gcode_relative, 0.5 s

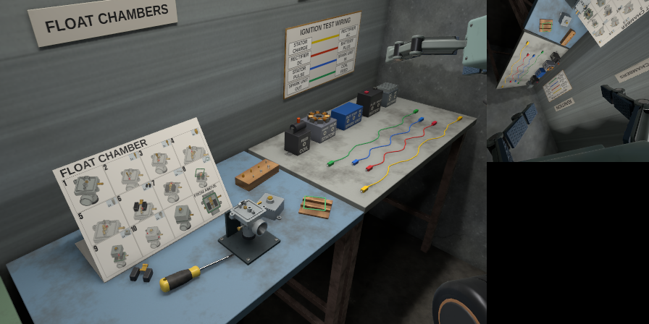R 315 -239 534, 87 -31 -40, 41 89 21, 138. Base. Camera -20 358 719, 71 -47 -52, -56 -82 -3

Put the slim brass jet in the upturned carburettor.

M100 (base) 36.1 -53.4 0.0
